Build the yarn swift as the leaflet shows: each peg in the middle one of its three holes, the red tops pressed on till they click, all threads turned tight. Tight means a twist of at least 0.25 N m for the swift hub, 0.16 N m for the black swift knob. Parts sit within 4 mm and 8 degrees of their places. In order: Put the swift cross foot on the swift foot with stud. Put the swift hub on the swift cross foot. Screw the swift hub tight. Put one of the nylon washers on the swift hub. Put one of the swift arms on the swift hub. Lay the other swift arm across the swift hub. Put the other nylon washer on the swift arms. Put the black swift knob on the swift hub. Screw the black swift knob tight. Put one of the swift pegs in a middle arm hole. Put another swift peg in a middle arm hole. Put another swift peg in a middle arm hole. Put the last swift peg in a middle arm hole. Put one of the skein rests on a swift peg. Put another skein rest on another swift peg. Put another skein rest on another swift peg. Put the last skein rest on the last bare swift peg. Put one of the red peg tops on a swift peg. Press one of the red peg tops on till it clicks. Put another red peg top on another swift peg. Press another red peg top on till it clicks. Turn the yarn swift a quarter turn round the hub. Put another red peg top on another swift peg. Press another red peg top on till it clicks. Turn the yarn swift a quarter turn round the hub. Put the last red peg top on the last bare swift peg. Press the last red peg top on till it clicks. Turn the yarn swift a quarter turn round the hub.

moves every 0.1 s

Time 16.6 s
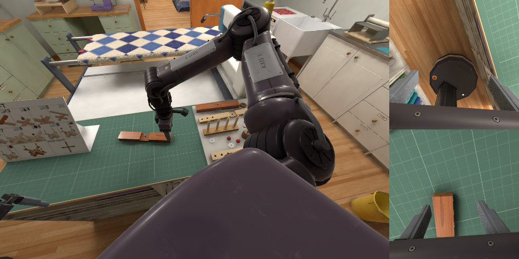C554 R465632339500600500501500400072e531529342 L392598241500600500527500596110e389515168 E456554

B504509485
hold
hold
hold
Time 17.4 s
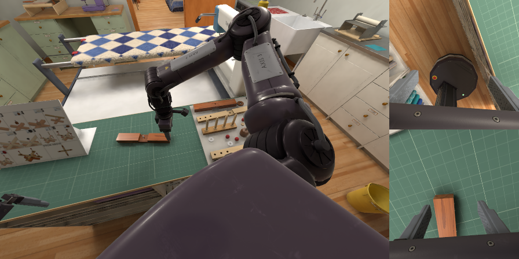C554 R466632339500600500501500400072e532529342 L392598241500600500527500596110e390515168 E456554

hold
hold
R504500503500504500500
R507501506500508500500
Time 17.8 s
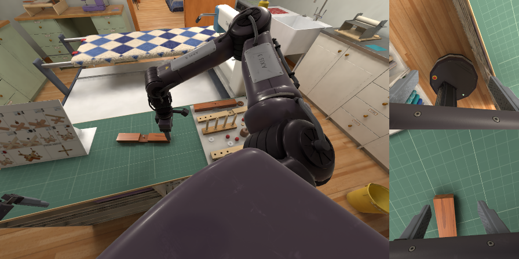C554 R466632339500600500499500400072e532529342 L392598241500600500527500596110e390515168 E456554

R511502511500514500500
R514502516500520500500
R517502520500524500500
R520503522500526500500
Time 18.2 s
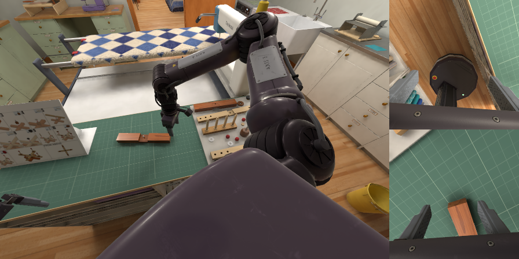C554 R471633346500600500471500404072e538531343 L392598241500600500527500596110e390515168 E456554

R520503522500527500500
R520503522501527500500
R519503522501527500500
R519503522500527500500e510504499
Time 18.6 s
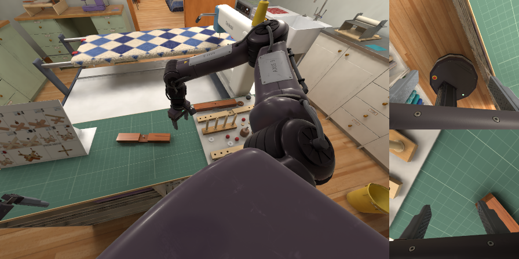C554 R480635356500600500435500424072e546535343 L392598241500600500527500596110e390515168 E456554

R519503522500527500500e509503499
R519503522500527500500e509504499
R520503521500527500500
R520503521501527500500
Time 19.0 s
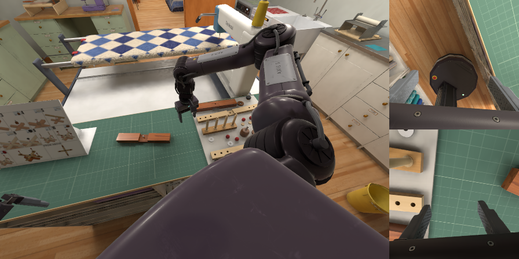C554 R488637366500600500410500457072e551536342 L392598241500600500527500596110e390515168 E456554

R519503522501527500500
R519503522500527500500
R519503521500527500500
R519503521500527500500
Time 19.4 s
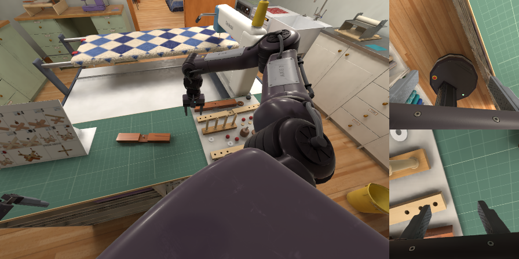C554 R496638376500600500400500498072e555539341 L392598241500600500527500596110e390515168 E456554

R519503521500526500500
R518502522501526500500
R519503521500527499500
R519503521500527499500e494502502
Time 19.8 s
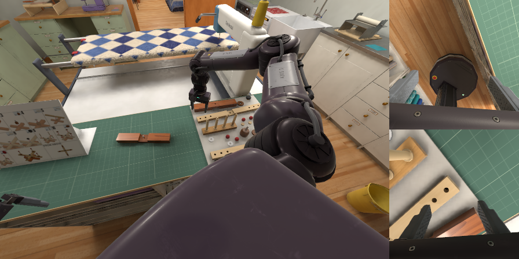C554 R504640386500600500408500538072e556542341 L392598241500600500527500596110e390515168 E456554

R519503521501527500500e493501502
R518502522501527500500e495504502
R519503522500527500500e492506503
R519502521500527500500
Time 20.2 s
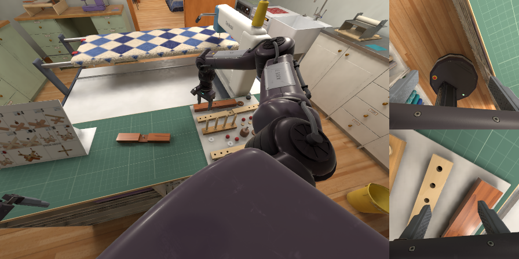C554 R513642396500600500431501573072e554543342 L392598241500600500527500596110e390515168 E456554

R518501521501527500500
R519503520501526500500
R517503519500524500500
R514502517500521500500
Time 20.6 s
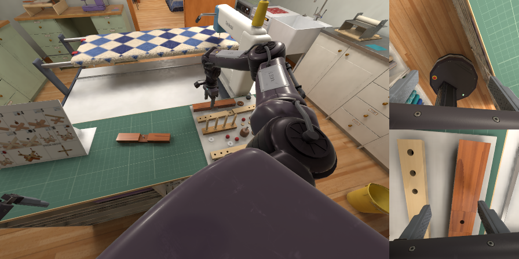C554 R521643406500600500465500594072e550547343 L392598241500600500527500596110e390515168 E456554

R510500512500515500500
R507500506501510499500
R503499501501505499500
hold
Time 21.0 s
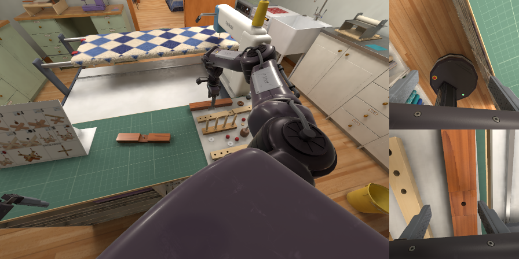C554 R524644410501600500481500598072e547549343 L392598241500600500527500596110e390515168 E456554

hold
hold
R496499500
R491499502
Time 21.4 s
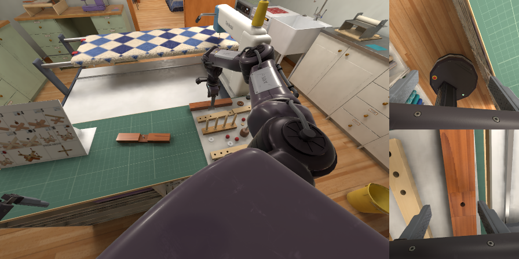C554 R522644411501600500481500598072e545549343 L392598241500600500527500596110e390515168 E456554

R487499503500499500500
R486499503
R488499502500499500500
R492498501
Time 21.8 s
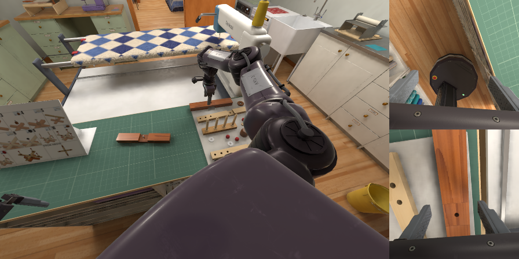C554 R517644412501600500480501598072e538550344 L392598241500600500527500596110e390515168 E456554

hold
hold
hold
hold
hold
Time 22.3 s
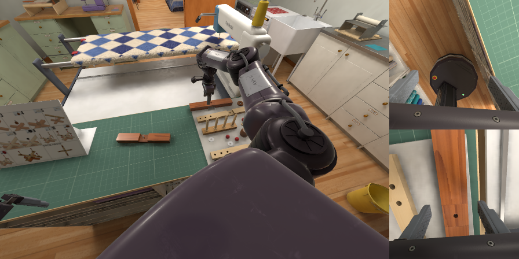C554 R516644413501600500480500598072e536551344 L392598241500600500527500596110e390515168 E456554

hold
hold
R500499497
hold
R500498497
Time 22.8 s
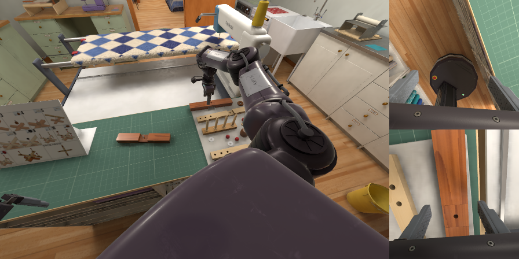C554 R516644413501600500480500598072e537551344 L392598241500600500527500596110e390515168 E456554

hold
hold
R500504498
R500510498
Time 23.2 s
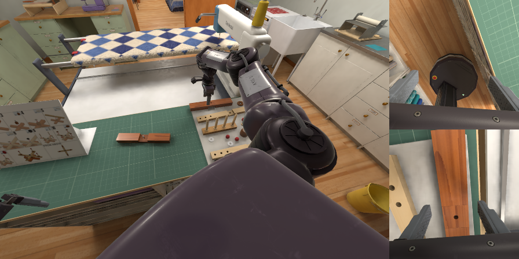C554 R516645413500600500480500598072e536551344 L392598241500600500527500596110e390515168 E456554

R499518497
R498523498
R499524498
R500520498501500501500
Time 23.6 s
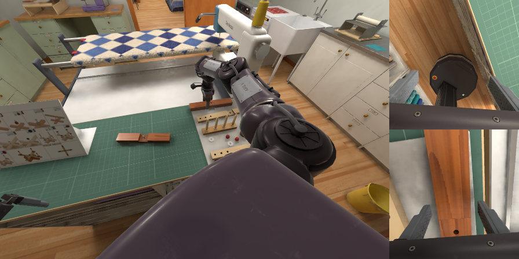C554 R516656412500600499480501598072e531558343 L392598241500600500527500596110e390515168 E456554

R500512497
R501505497
R501501498
hold
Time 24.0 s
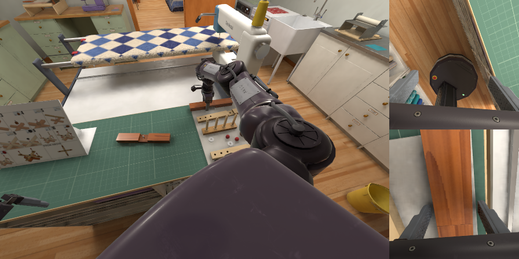C554 R516658413500600500480500598072e531560343 L392598241500600500527500596110e390515168 E456554

hold
R500498497500500500460
R500498497500500500460
R501498497500500500460
hold
